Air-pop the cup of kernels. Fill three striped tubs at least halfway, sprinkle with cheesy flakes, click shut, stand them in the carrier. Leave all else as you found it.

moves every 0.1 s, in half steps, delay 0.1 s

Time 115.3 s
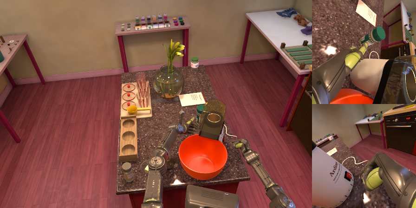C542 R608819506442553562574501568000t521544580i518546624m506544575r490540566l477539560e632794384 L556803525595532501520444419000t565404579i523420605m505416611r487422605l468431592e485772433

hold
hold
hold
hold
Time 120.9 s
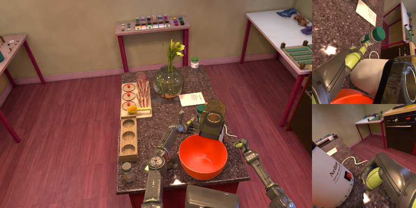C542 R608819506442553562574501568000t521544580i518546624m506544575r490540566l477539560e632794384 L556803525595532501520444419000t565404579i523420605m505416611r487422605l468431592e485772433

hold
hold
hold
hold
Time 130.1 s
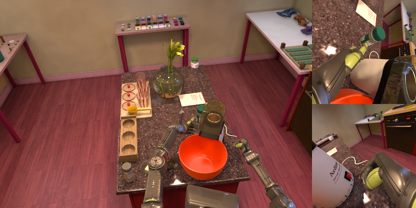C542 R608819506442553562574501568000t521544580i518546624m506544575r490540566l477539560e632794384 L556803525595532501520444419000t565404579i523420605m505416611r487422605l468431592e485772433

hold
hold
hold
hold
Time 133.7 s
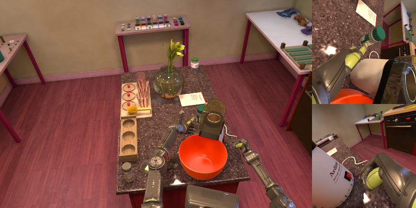C542 R608819506442553562574501568000t521544580i518546624m506544575r490540566l477539560e632794384 L556803525595532501520444419000t565404579i523420605m505416611r487422605l468431592e485772433

hold
hold
hold
hold
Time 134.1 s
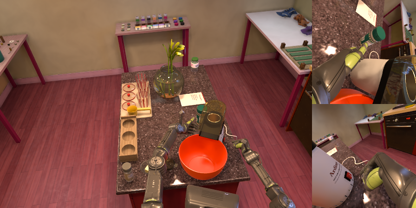C542 R608819506442553562574501568000t521544580i518546624m506544575r490540566l477539560e632794384 L556803525595532501520444419000t565404579i523420605m505416611r487422605l468431592e485772433

hold
hold
hold
hold
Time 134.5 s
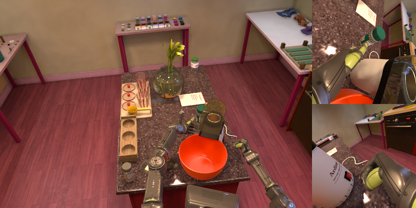C542 R608819506442553562574501568000t521544580i518546624m506544575r490540566l477539560e632794384 L556803525595532501520444419000t565404579i523420605m505416611r487422605l468431592e485772433

hold
hold
hold
hold
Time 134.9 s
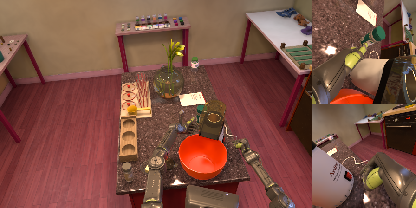C542 R608819506442553562574501568000t521544580i518546624m506544575r490540566l477539560e632794384 L556803525595532501520444419000t565404579i523420605m505416611r487422605l468431592e485772433

hold
hold
hold
hold
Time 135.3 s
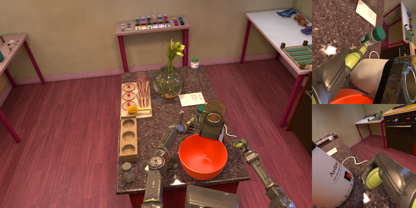C542 R608819506442553562574501568000t521544580i518546624m506544575r490540566l477539560e632794384 L556803525595532501520444419000t565404579i523420605m505416611r487422605l468431592e485772433

hold
hold
hold
hold
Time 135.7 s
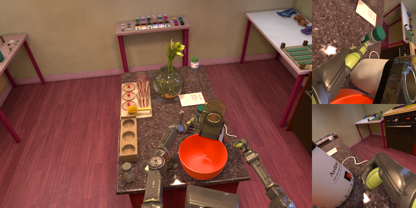C542 R608819506442553562574501568000t521544580i518546624m506544575r490540566l477539560e632794384 L556803525595532501520444419000t565404579i523420605m505416611r487422605l468431592e485772433

hold
hold
hold
hold
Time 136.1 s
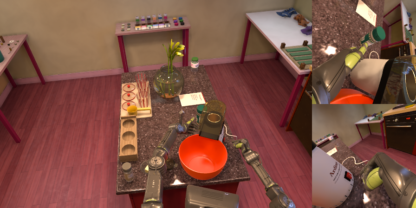C542 R608819506442553562574501568000t521544580i518546624m506544575r490540566l477539560e632794384 L556803525595532501520444419000t565404579i523420605m505416611r487422605l468431592e485772433

hold
hold
hold
hold
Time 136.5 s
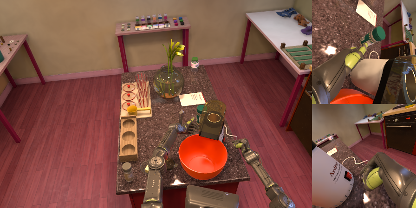C542 R608819506442553562574501568000t521544580i518546624m506544575r490540566l477539560e632794384 L556803525595532501520444419000t565404579i523420605m505416611r487422605l468431592e485772433

hold
hold
hold
hold
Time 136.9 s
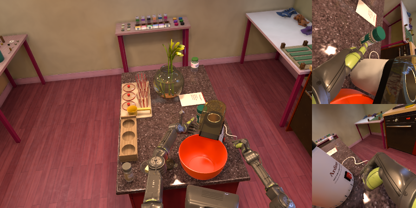C542 R608819506442553562574501568000t521544580i518546624m506544575r490540566l477539560e632794384 L556803525595532501520444419000t565404579i523420605m505416611r487422605l468431592e485772433

hold
hold
hold
hold
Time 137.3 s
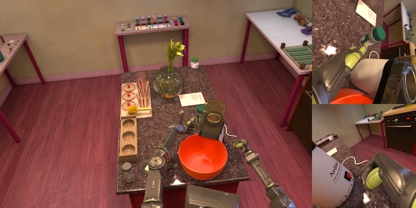C542 R608819506442553562574501568000t521544580i518546624m506544575r490540566l477539560e632794384 L556803525595532501520444419000t565404579i523420605m505416611r487422605l468431592e485772433

hold
hold
hold
hold
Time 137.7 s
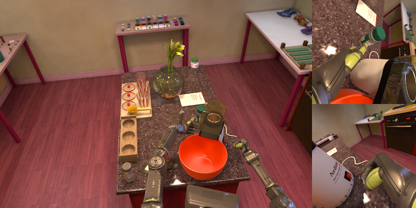C542 R608819506442553562574501568000t521544580i518546624m506544575r490540566l477539560e632794384 L556803525595532501520444419000t565404579i523420605m505416611r487422605l468431592e485772433

hold
hold
hold
hold
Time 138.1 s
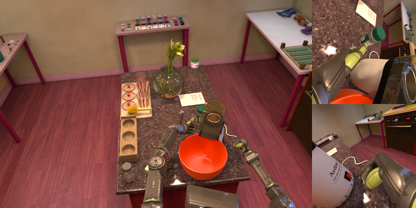C542 R608819506442553562574501568000t521544580i518546624m506544575r490540566l477539560e632794384 L556803525595532501520444419000t565404579i523420605m505416611r487422605l468431592e485772433

hold
hold
hold
hold
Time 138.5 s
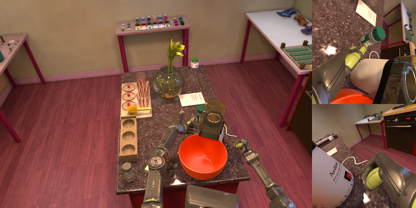C542 R608819506442553562574501568000t521544580i518546624m506544575r490540566l477539560e632794384 L556803525595532501520444419000t565404579i523420605m505416611r487422605l468431592e485772433

hold
hold
hold
hold
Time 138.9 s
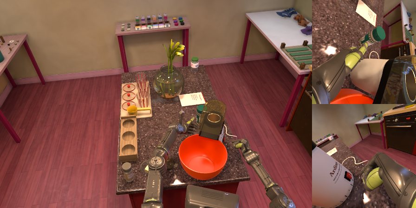C542 R608819506442553562574501568000t521544580i518546624m506544575r490540566l477539560e632794384 L556803525595532501520444419000t565404579i523420605m505416611r487422605l468431592e485772433

hold
hold
hold
hold
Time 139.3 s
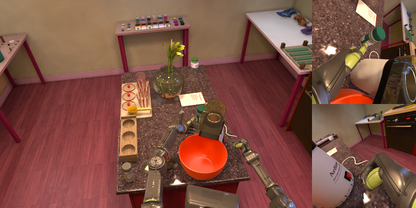C542 R608819506442553562574501568000t521544580i518546624m506544575r490540566l477539560e632794384 L556803525595532501520444419000t565404579i523420605m505416611r487422605l468431592e485772433

hold
hold
hold
hold
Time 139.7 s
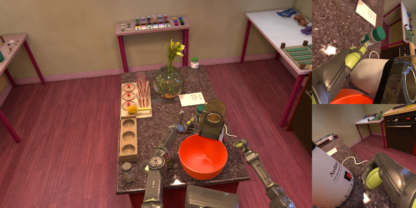C542 R608819506442553562574501568000t521544580i518546624m506544575r490540566l477539560e632794384 L556803525595532501520444419000t565404579i523420605m505416611r487422605l468431592e485772433

hold
hold
hold
hold
